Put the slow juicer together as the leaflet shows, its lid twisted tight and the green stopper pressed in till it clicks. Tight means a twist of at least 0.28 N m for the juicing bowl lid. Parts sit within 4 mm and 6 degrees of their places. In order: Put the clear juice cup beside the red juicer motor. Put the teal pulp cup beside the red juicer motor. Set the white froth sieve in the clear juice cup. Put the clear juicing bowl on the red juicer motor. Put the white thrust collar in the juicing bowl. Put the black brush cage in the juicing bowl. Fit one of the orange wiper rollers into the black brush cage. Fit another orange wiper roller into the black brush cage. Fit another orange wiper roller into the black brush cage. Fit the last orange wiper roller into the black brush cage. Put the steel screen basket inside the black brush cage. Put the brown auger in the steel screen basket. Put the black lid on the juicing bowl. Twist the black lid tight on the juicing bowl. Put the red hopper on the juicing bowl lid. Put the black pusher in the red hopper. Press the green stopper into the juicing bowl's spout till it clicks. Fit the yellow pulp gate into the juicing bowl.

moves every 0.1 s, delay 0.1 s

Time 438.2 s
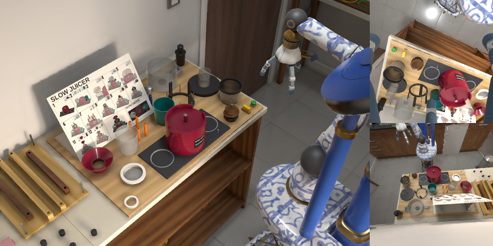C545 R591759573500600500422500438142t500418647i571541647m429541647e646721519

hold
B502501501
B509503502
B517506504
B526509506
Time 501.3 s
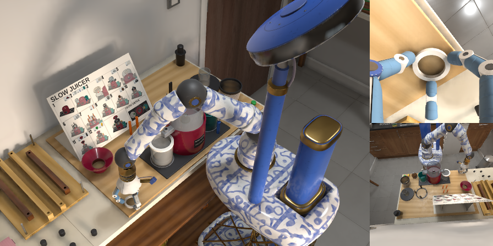C545 R444845496499600499455499411051t500466647i529517646m471517646e501727515

R500490501
R500488500
R500491500
hold
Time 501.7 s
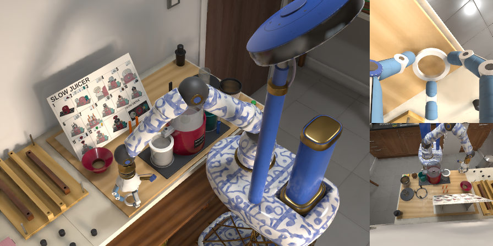C545 R444841496499600499455499411051t500466647i529517646m471517646e502725516

R500500500
hold
R501499501i497500500
R504493506
R509485513
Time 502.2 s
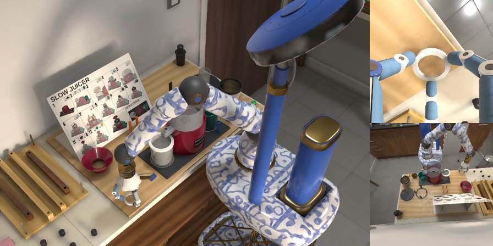C545 R444840497499600499455499411051t500466647i529517646m471517646e503724516

R515474523
R520466530
R523461535
R523460535
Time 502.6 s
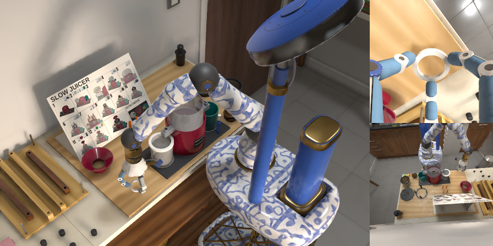C545 R452827508499600499455499411051t500466647i528518647m471517646e514713523

R523460535i498498499
R523460535
R523461535
R523461536
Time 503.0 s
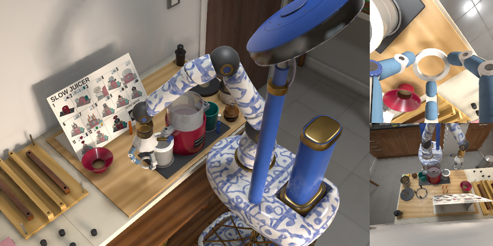C545 R462810523499600499455498411051t500466647i529517646m471517646e531703529

R523460536
R523460535
R524460536
R524462537
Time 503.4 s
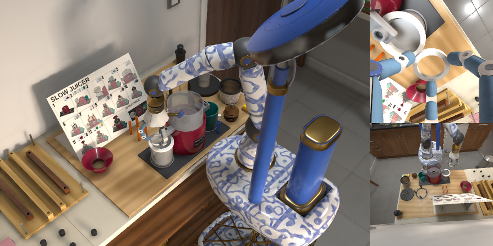C545 R472794537499600499455499411051t500466647i529517646m471517646e547698531

R525465539
R526469541
R528473543
R529479545
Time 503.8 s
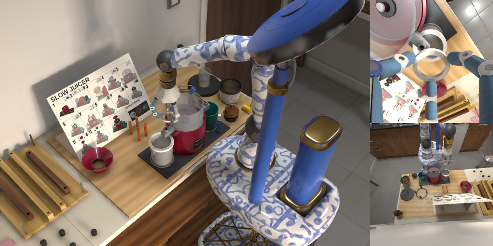C545 R484781554499600499455498411051t500466647i529517646m471517646e559697530

R528487544
R526496541
R522512534
R517528526
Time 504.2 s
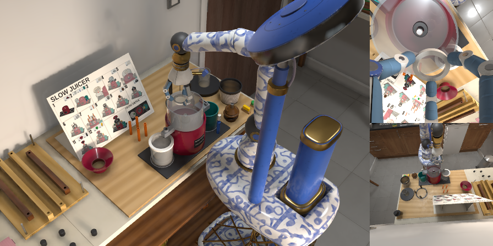C545 R495780570499600499455498411051t500466647i529517646m471517646e563696530

R509539515
R504542506
R501537501
R501528500
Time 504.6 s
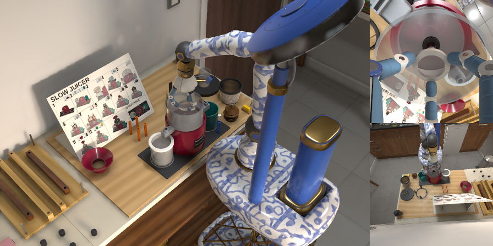C545 R497796574500600499455499411051t500466647i529517646m471517646e557697533

R500515500
hold
R500500499500500501500
Rm503499500
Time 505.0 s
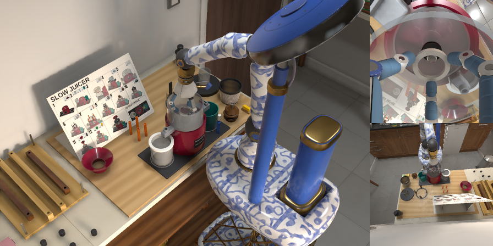C545 R497800574499600499455499411051t500466647i529517646m471517646e556697534

hold
R500500501
R500505500500500499500
R500512500
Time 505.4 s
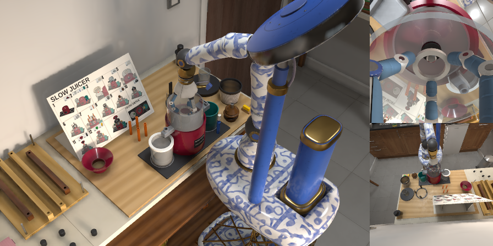C545 R498801574500600499455499411051t500466647i529517646m471517647e555697534

R499520500
R500525500
R500523500
R500517500
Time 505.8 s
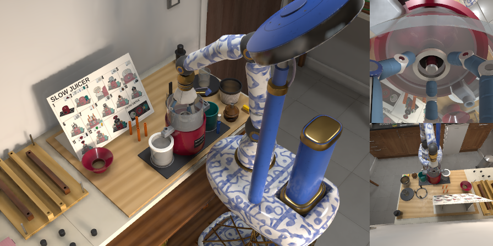C545 R497810574500600499455499411051t500466647i529517646m471517647e550698537

R500509500
hold
hold
Rt500501500i498499500
Ri499500500m501500500
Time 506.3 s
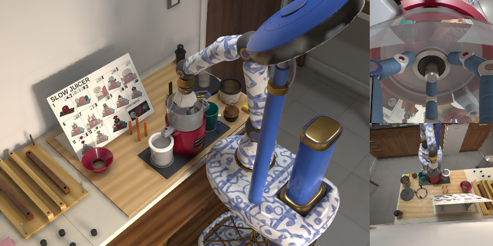C545 R497812574500600499455499411054t500465647i530518647m470518647e549698538

Rt500499500i501500500m499500500
Rt500499500i501501500m499501500
Rt500498500i502501500m498501500
Rt500497500i502501500m497501500
Rt500496500i502501500m497502500
Rm497502500
hold
Rt500498500m498501500
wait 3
R501482500
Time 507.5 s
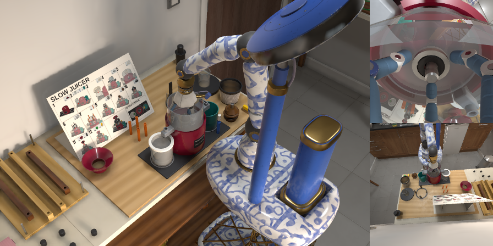C545 R497812574500600499455499411060t500461647i532519647m467519647e549698538

R500464500t500501500
R500455500t500501500m501500500
R500456500
R500456501
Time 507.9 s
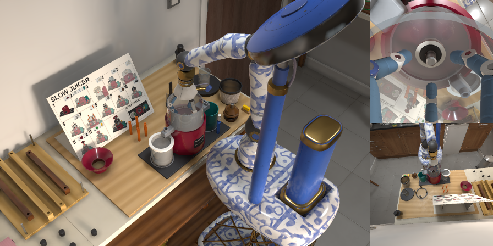C545 R498798574500600499455499411060t500462647i532519647m467520647e558697533

R500458500i501500500
R500474500
R499490500
hold
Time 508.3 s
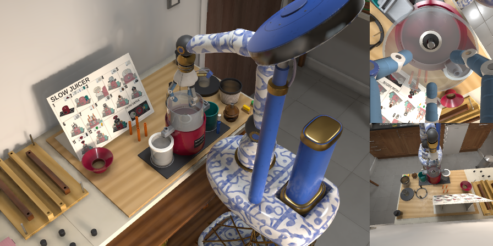C545 R498785574500600499455499411060t500462647i533519647m467520647e562696531

R500500500
R500499500t500497500i503502500m497501500
R500490501t500492500i508504500m492504500
R500481505t500487500i512507500m488506500
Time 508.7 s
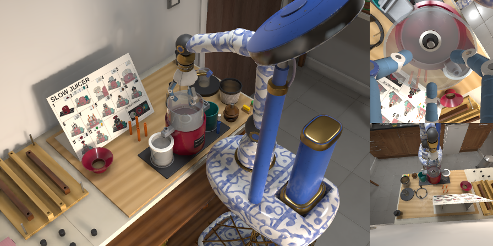C545 R497784574500600499455499411063t500460647i534520647m466520647e562696531

R500480515500502500500
R500484526500503500500
R500495538500504500500
R500505545500505500500t500499500
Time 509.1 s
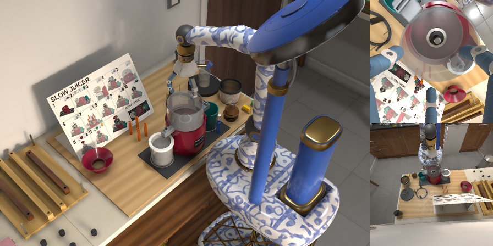C545 R498776582500600499452499412086t500449647i545526647m456525647e559697533

R500512551500506499500
R499517554500507499500e466508524
R499523553501507500500
R499528551502507500500
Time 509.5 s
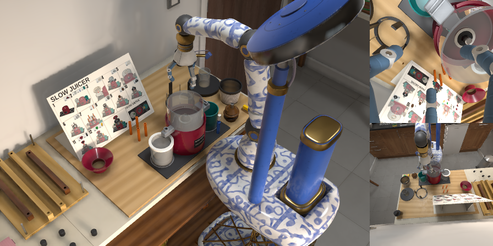C545 R498782603501600498445498417087t500448647i545526647m455526647e545700544

R501533547501507500500
R500538543501507501500
R500542539501506501500
R500543537502506500500
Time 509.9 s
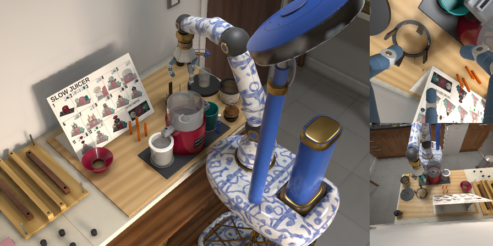C545 R498796622500600498437499423087t500448647i545526647m455526647e534708558

R500544537502506500500
R499542535501506501500
R499534528501505501500
R500524520501504501500
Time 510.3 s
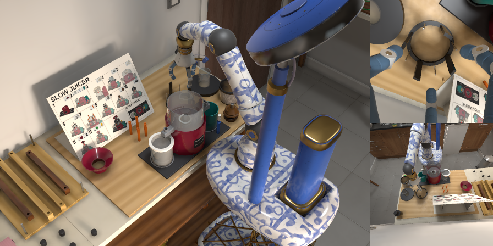C545 R499814637500600498431499428087t500448647i545526647m455526647e527718571

R500512509
R500504503501501500500
hold
hold
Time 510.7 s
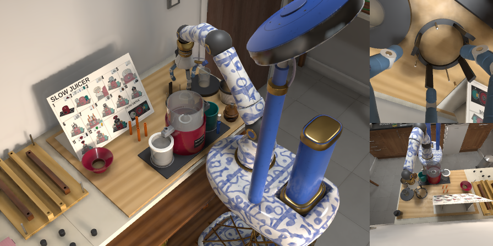C545 R499819641500600499429500430088t500448647i545526647m455526647e526721573

R498508499
R498516498e493505500
R498518498501500500500
R499514499
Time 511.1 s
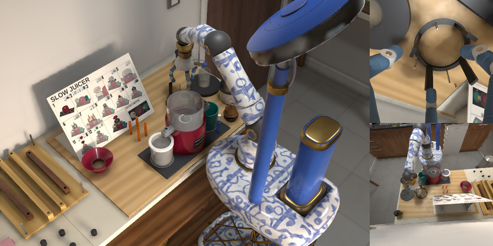C545 R498823641500600500429500430088t500448647i545526647m455526647e523722574

R500508499
R501503500
hold
hold
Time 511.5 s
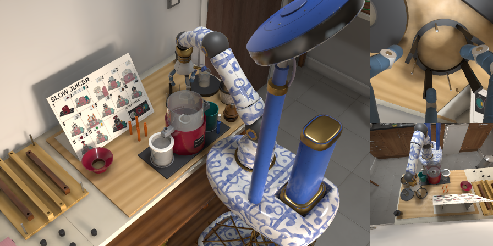C545 R498826640500600501429500430088t500448647i545526647m455526647e523723574

R500500500t500494500i505503500m495503500
hold
Rt500494500i505503500m495503500
Rt500496500i505503500m495503500
Rm495503500
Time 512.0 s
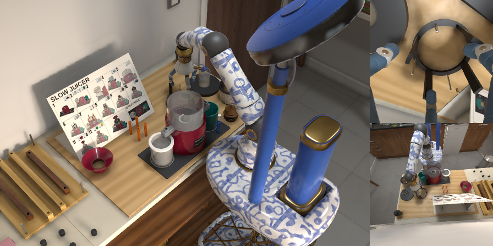C545 R498826640500600501429500430099t500442647i550529647m450529647e523723574

Ri504502500
Ri506503499m494503499
hold
hold
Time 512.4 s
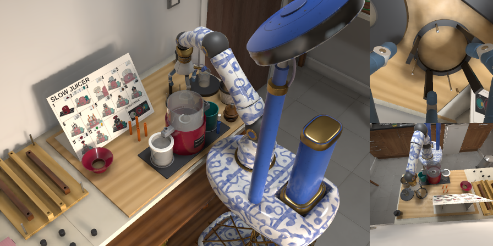C545 R498826640500600501429500430104t500440647i551531647m449531647e523723574

Ri507501499m493500499
Ri508499499m492499499
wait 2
R500489500
R500476499
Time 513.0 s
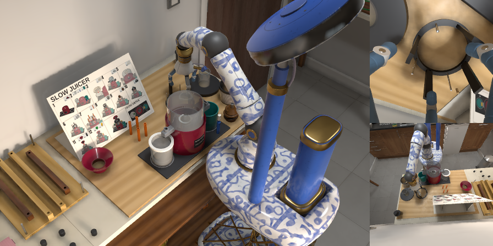C545 R498826640500600500429500430103t500440647i551530647m449530647e523722574

R501462493
R501451486
R502446481
R502445480
